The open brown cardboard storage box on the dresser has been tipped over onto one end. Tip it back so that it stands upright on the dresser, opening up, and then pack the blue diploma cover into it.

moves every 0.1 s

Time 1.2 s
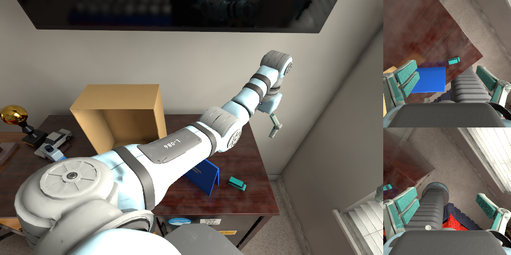C545 R631613288500600500571500430120e591574247 L555613362500600500571500430120e515575322

L500500500500500500490
L494502508504498498500
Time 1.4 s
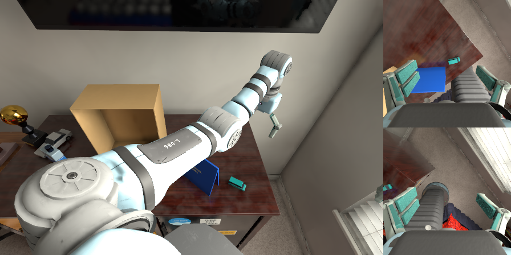C545 R631613288500600500571500430120e591574247 L555613362500600500571500430119e515575322

L485505521509494494481
L477508525513492491500
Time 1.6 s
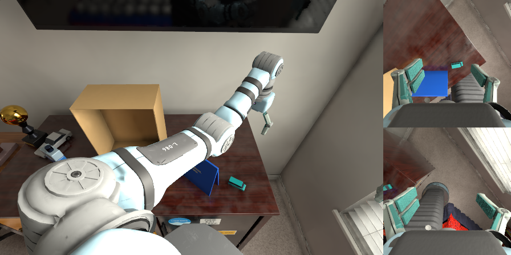C545 R631613288500600500571500430120e590574248 L551614368506599509575502434100e512580323

L472509522515491491487
L470508515515491492500
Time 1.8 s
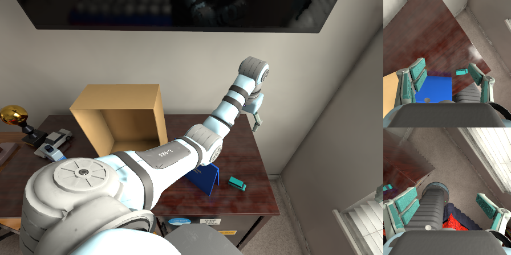C545 R631613288500600500571500430120e591574247 L547616371510598518578503438092e506589322

L469507509515492492486
L469507503515492492500
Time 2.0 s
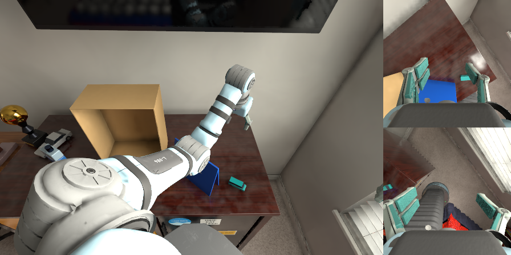C545 R631613288500600500571500430120e591574247 L539617373517593532583505444078e499598321

L468507498515492492487
L466506493515493492500
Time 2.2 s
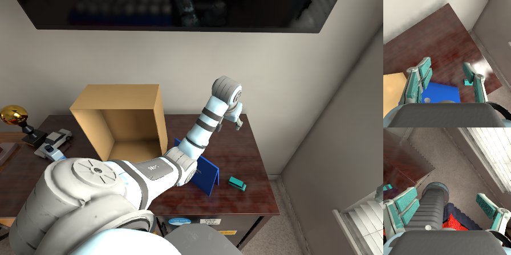C545 R631613288500600500571500430120e591574247 L532618373521588544586505449068e490607318

L465506490515493493487
L464506487516493493500
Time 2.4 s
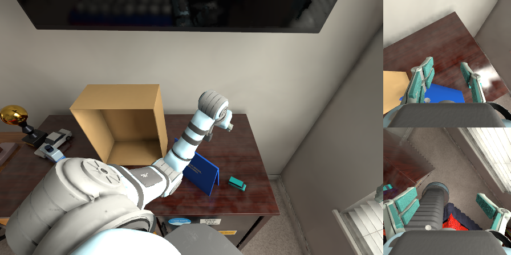C545 R631613288500600500571500430120e591574247 L527619371523582552588506453061e480614314

L463505485516493494495
L463504483515493494500
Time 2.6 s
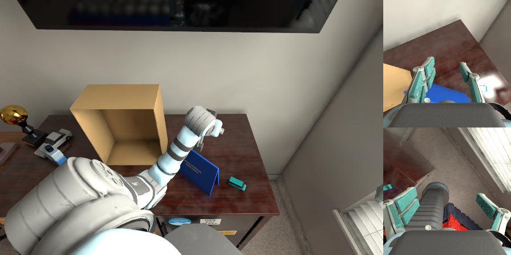C545 R631613288500600500571500430120e591574247 L517620367524572566591506460056e469619307

L462504481516493494500
L463504481516493494500
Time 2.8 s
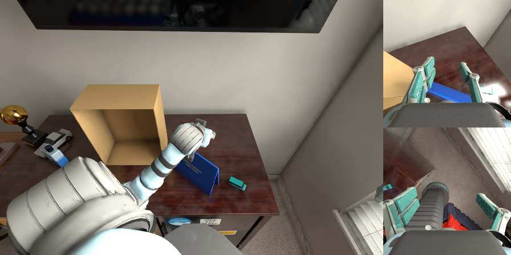C545 R631613288500600500571500430120e591574247 L509621363524562575593506465056e457623300

L462504481517493494500
L461504482517492495500
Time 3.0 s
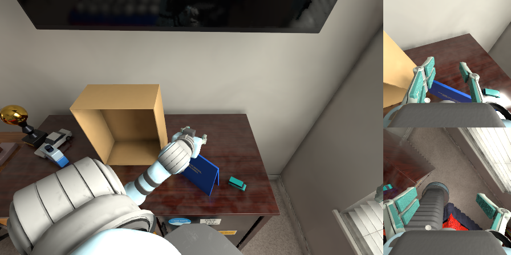C545 R631613288500600500571500430120e591574247 L501622359523551583595505470056e444623291

L461504483517492495500
L461504486517492495500
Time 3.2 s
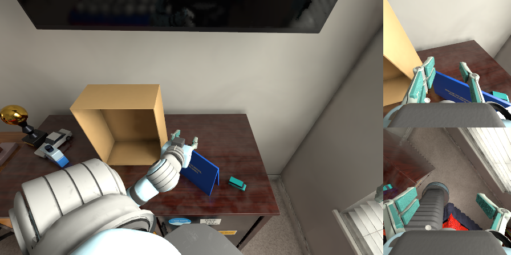C545 R631613288500600500571500430120e591574247 L493623355520540589597504476056e434621280

L462504488518492496500
L463504492518491496500
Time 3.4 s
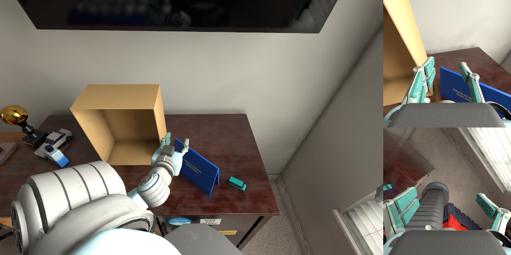C545 R631613288500600500571500430120e591574247 L485623353516528595598504482056e425617272

L463505495518491496500
L464506500517491497500
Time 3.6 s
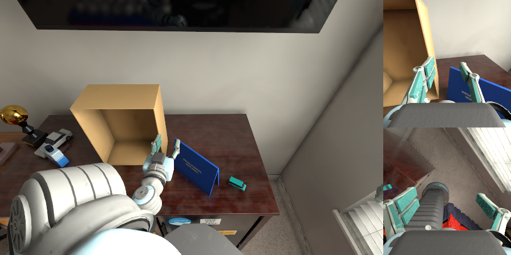C545 R631613288500600500571500430120e591574247 L477624353511515598599503489056e420613266

L465506505517490497500
L472505507514491497500
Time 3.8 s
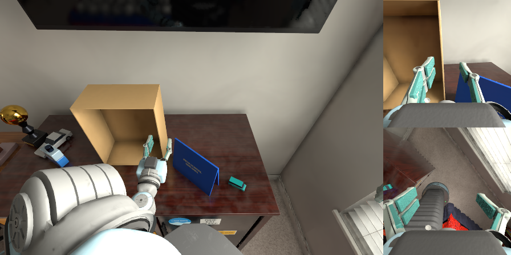C545 R631613288500600500571500430120e591574247 L471625354506506600600501494056e418611264

L482504507510494498500
L490502505506496499500
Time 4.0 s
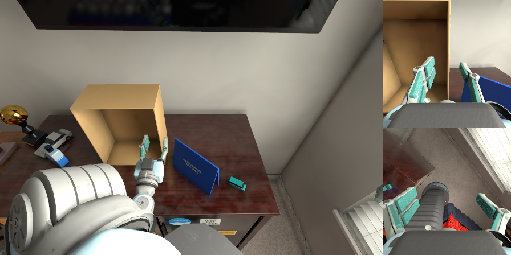C545 R631613288500600500571500430120e591574247 L467626356502497600600500498056e418612265

hold
hold
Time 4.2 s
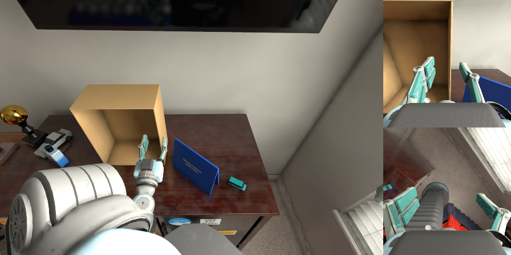C545 R631613288500600500571500430120e591574247 L466626356501496600600500499056e419612265

hold
hold
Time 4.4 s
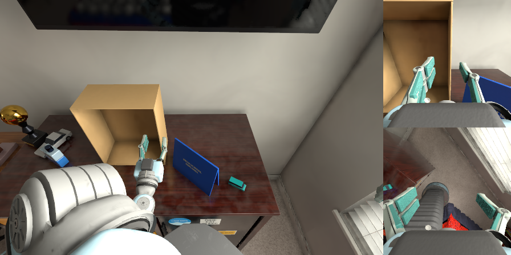C545 R631613288500600500571500430120e591574247 L466626356500496600600500500056e419612265

L504501516500499500497
L508502531
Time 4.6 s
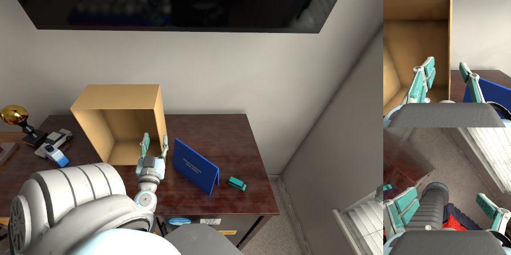C545 R631613288500600500571500430120e591574248 L467626361500495600600500500053e420613268

L506502534499499500483
L502500529499500500477
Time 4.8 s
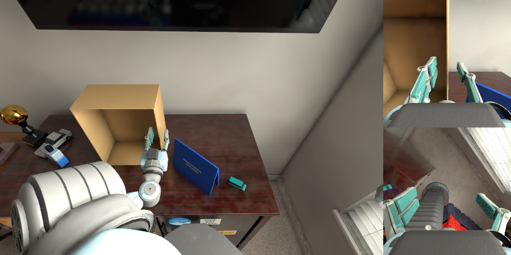C545 R631613288500600500571500430120e591574247 L468627368499495600600500501037e422615274

L500499522
L499499517499500500500
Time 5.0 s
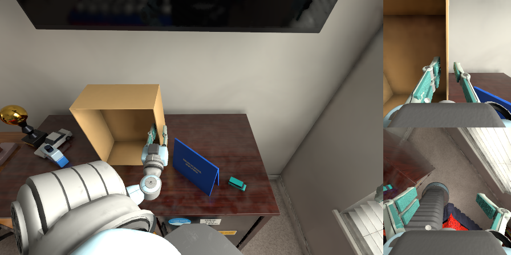C545 R631613288500600500571500430120e591574247 L468627372500495600600500500030e422614279

L499500509
L500500502
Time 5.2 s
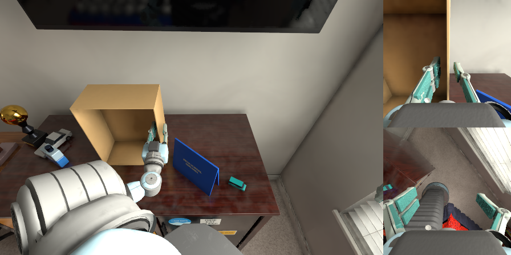C545 R631613288500600500571500430120e591574247 L468627374499496600600500501030e422614281

hold
L500500500500500500470
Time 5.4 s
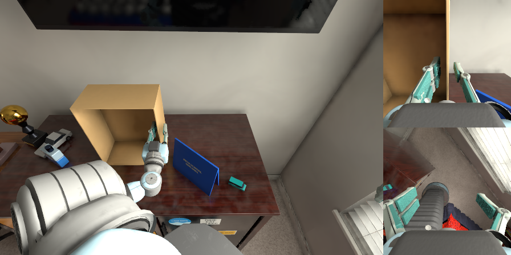C545 R631613288500600500571500430120e591574247 L468627374499496600600500501030e422614281

L500500500
hold
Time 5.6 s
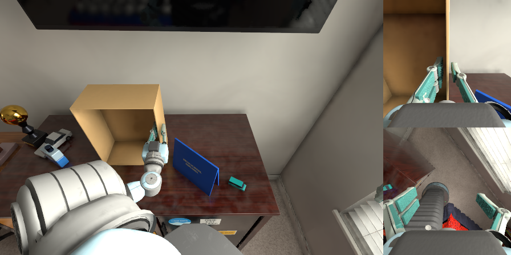C545 R631613288500600500571500430120e591574247 L468627374499496600600500500009e422614281

hold
hold
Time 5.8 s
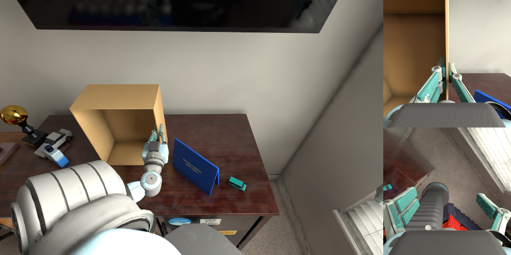C545 R631613288500600500571500430120e591574247 L468627374499496600600500501003e422614281

hold
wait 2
L499491509493499500500
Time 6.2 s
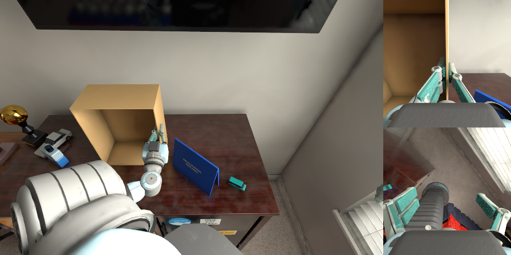C545 R631613288500600500571500430120e591574247 L468627374500496600600500500003e422614281

L500484518485499500500
L501483522483500500500
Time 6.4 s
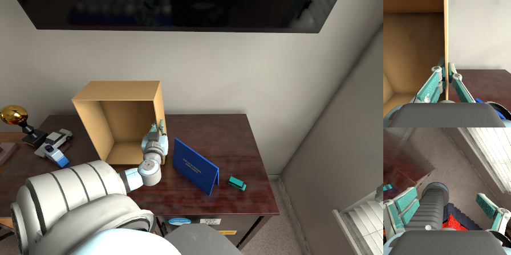C545 R631613288500600500571500430120e591574248 L468623379499512599600500501003e418609290

L501485523483500500500
L502488521483500500500
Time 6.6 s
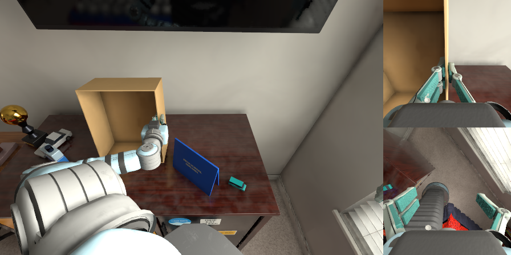C545 R631613288500600500571500430120e591574247 L469620383499526597600500501004e415599302

L501491518483500500500
L501494517482500500500
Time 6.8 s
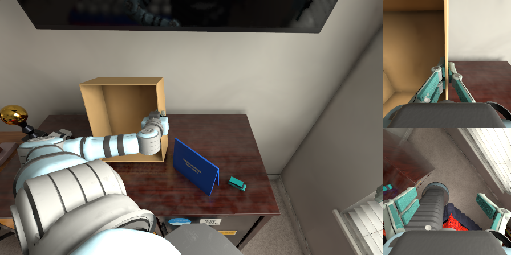C545 R631613288500600500571500430120e591574247 L469619388499539592600500501004e414588312

L500497516482500500500
L500501514482499499500
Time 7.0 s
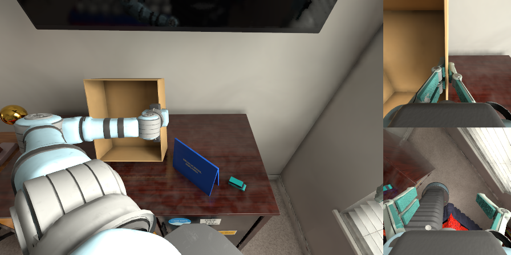C545 R631613288500600500571500430120e590574247 L469619391499552586600501501004e414577320

L500504513482499499500
L500507511482499499500
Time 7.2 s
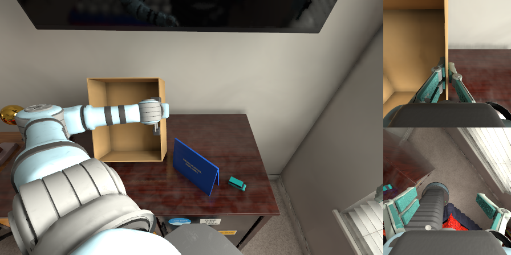C545 R631613288500600500571500430120e590574247 L469619394498562579600501502004e416573323

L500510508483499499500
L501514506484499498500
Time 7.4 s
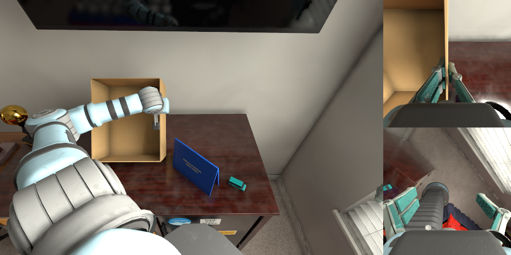C545 R631613288500600500571500430120e591574247 L468622396498575566600501502004e419577324

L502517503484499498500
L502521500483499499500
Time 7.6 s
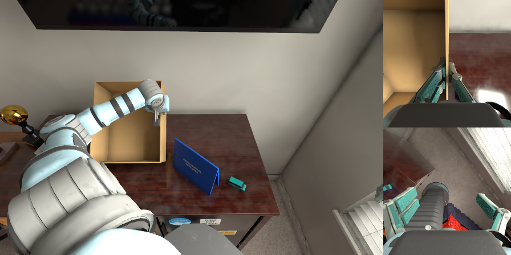C545 R631613288500600500571500430120e591574247 L469625396499584555600500502004e423583325

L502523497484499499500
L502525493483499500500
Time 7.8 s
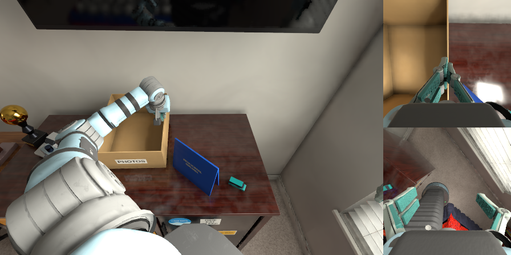C545 R631613288500600500571500430120e591574247 L469629396499588547600500502000e428588326

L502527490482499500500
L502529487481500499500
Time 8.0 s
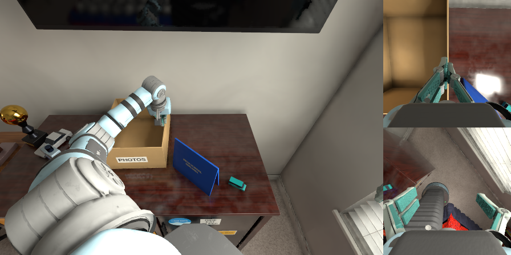C545 R631613288500600500571500430120e591574247 L469635394499594534600500503000e434592327

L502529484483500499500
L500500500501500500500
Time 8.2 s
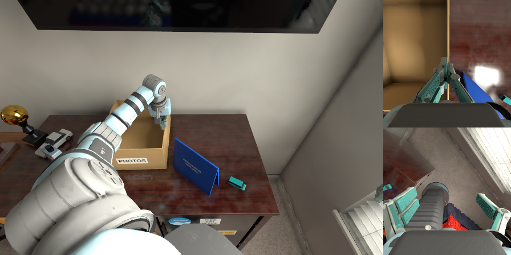C545 R631613288500600500571500430120e590574248 L469638392500597523600499502000e438593329

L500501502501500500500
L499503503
